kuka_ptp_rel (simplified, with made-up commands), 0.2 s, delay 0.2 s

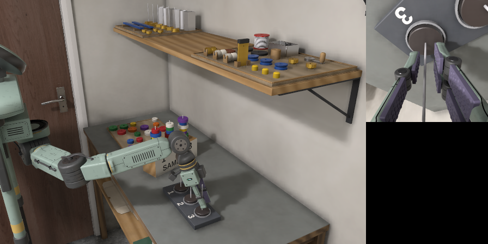R joints 79 97 -80 64 -96 84 -157, 726 -515 71, 27 -22 -94, 61 79 -1, 20. Torso joints 575. Base. Camera 206 -1404 822, 41 82 -39, 89 -45 -2

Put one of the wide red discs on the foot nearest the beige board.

PTP_REL {A1 1.85, A2 0.26, A3 0.40, A4 3.34, A5 0.32, A6 0.53, A7 1.53}
GRIP(23.0)
